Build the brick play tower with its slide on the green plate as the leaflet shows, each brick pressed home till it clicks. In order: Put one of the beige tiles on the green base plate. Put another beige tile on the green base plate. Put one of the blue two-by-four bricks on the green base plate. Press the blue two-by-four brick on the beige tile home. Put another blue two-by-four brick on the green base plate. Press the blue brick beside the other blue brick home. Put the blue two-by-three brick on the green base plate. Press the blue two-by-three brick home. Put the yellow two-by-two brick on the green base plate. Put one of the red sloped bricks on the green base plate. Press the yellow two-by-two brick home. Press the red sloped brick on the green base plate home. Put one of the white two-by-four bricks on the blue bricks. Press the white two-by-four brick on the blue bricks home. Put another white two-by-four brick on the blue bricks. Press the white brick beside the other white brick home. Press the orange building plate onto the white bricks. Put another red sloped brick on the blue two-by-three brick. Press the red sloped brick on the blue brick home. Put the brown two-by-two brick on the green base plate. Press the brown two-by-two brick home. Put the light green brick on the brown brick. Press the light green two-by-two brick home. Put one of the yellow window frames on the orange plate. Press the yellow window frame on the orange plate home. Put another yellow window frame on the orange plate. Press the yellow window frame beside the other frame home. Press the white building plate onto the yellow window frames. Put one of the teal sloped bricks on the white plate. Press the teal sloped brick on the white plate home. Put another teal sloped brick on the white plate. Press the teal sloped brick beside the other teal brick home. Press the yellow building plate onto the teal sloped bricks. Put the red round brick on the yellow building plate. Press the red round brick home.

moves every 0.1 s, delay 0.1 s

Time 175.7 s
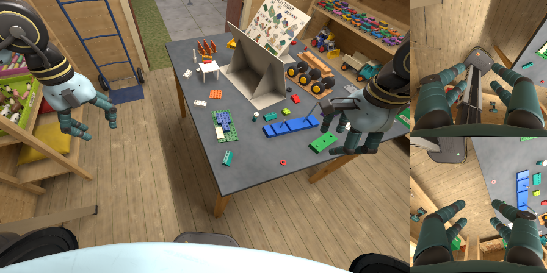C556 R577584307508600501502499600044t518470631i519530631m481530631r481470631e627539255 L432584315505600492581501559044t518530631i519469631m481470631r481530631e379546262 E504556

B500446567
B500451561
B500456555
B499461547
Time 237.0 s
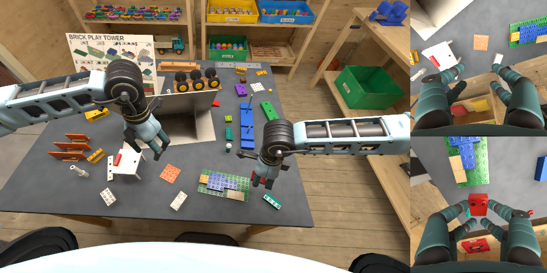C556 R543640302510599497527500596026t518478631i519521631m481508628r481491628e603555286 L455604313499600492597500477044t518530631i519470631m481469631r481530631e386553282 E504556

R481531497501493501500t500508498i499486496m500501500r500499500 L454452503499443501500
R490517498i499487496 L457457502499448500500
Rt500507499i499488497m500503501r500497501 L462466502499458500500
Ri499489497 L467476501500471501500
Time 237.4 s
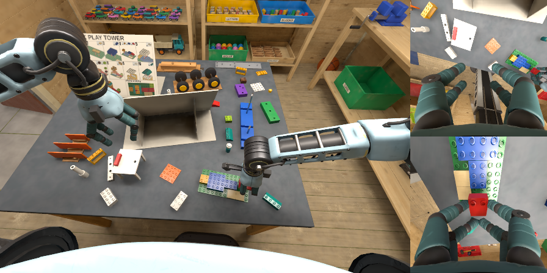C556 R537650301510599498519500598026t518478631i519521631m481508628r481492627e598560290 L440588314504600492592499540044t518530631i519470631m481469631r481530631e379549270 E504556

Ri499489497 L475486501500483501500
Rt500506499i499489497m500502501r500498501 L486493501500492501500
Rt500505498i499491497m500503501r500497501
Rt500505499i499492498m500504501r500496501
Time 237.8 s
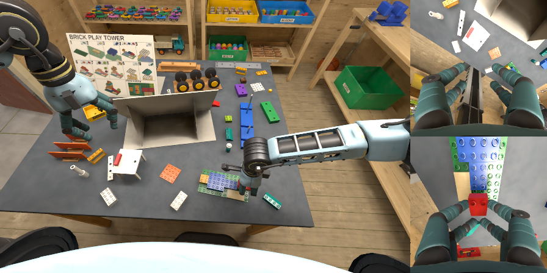C556 R537650301510599499519499598027t518478632i519521631m481510629r481489628e598560290 L432584315505600493582500558044t518530631i519470631m481469631r481530631e377548266 E504556

Rt500504499i499494498m500504501r500496501
Rt500505499i499492498m500501501r500498501
Rt500507498i499489497m500498499r500502499
R500500499t500509497i499487496m500495498r500505498
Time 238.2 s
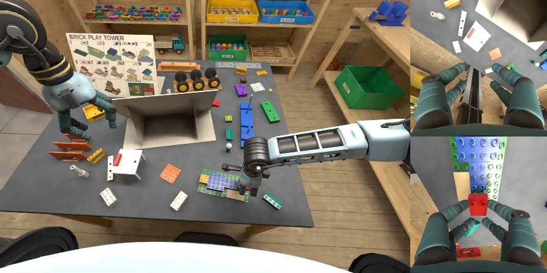C556 R537650301510600499519499598027t518478632i519521631m481513630r481486629e598560290 L432584315505600493582500558044t518530631i519470631m481469631r481530631e377548266 E504556

Ri499488496 L502500498
Rt500508498i499488496r500503499
Ri499488496m500499500
hold
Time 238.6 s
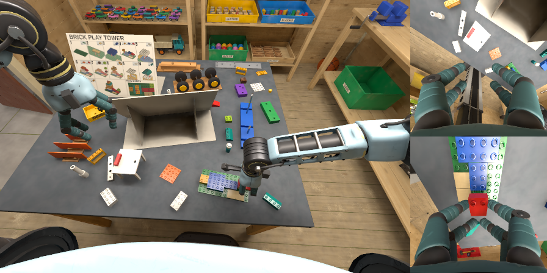C556 R537650301510600499519499598026t518478631i519521631m481509628r481490628e598560290 L432584315505600493582500558044t518530631i519470631m481469631r481530631e377548266 E504556

L501499498
Rt500507498i499489496m500501500r500499500
Ri499489497r500498501
R501500499t500506499i499490497m500502501
R502503499i499489497
R503507499500501499500t500507498i499488496m500500501
R503513499i499489497
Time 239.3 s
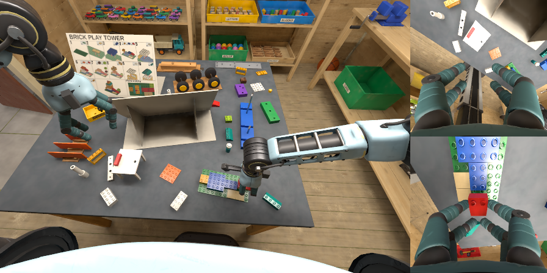C556 R537651301510599499519499598027t518478632i519521631m481511629r481489628e598560290 L432584315505600493582500558044t518530631i519470631m481469631r481530631e377548266 E504556

R502517499t500506498i499490497m500501500r500499500
R501517499i499491497m500502500r500498500
R500513499t500505499i499491498r500498501
R501508499t500506499i499489497m500500499r500501500
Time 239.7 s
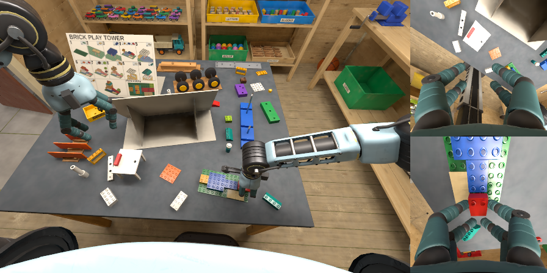C556 R538656301511599498520499598027t518478631i519521631m481512629r481488629e597563290 L432584315505600493582500558044t518530631i519470631m481469631r481530631e377548266 E504556

Rt500508498i499486496m500496499r500504499
Rt500509497i499486495m500496498
Ri499487496m500497499
Rt500507498i499489496m500501500r500499500
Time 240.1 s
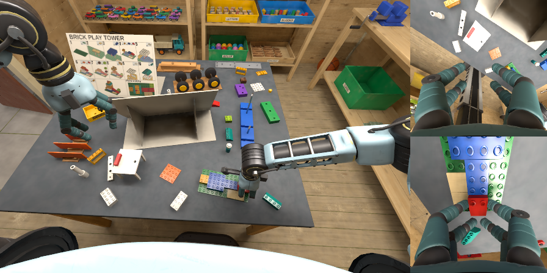C556 R538658301511599498520499598026t518478631i519521631m481509628r481491628e596564290 L432584314505600493582500558044t518530631i519470631m481469631r481530631e377548266 E504556

Ri499489497
R500500499i499489497m500502501
R499500499i499488496m500501500
R498501499t500508498i499487496m500499500r500501500
R499502499i499487495
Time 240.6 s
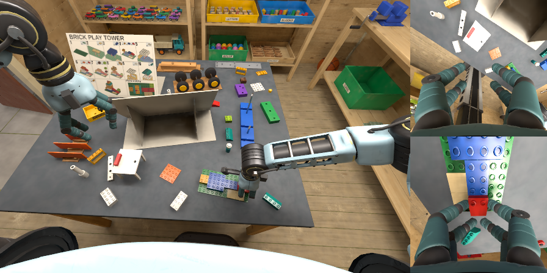C556 R537658301511599499520499598027t518478631i519521631m481510628r481489628e596564290 L432584315505600493582500558044t518530631i519470631m481469631r481530631e377548266 E504556

R500503499i499486495m500498499r500502499
R500503499i499487496
Ri499487496
Ri499488496m500500501r500499500
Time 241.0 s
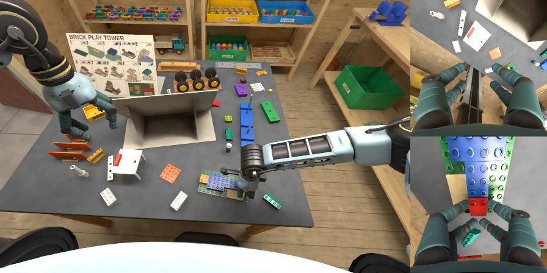C556 R537659301511599499520499598026t518478631i519521631m481509627r481491627e596564291 L432584315505600493582500558044t518530631i519470631m481469631r481530631e377548266 E504556

R501501499
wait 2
Rt500504499i500494498
Rt500501500i500500501
Rt500498500i500502500m500502500r500498500
Rt500496500i500504500m500505500r500496500
Rt500492499i500507499m500514501r500488501
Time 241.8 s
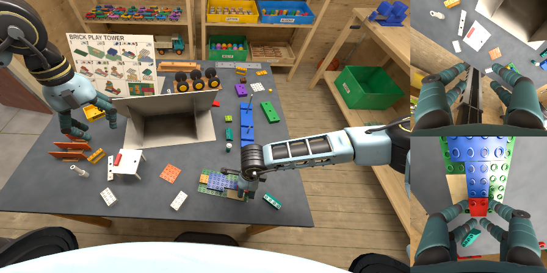C556 R537659301511599499520499598031t518476631i519523631m481511628r481489628e596565290 L432584315505600493582500558044t518530631i519470631m481469631r481530631e377548266 E504556

Rt500493500i500506500m500515502r500487503
Rt500497500i500503500m500513502r500488503
Rt500501500r500492502
R500497499m500505501r500495501
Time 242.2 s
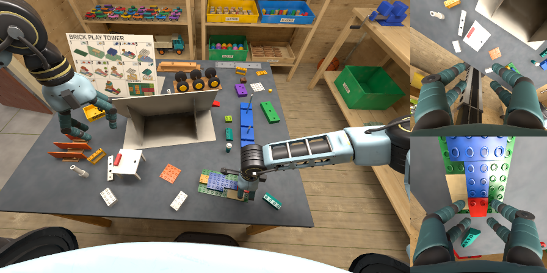C556 R537659301511599499520499598041t518470631i519528631m481525630r481475631e596565290 L432584315505600493582500558044t518530631i519470631m481469631r481530631e377548266 E504556

R500494499e499494502
R500491499r500498500
R501490499
R504491499
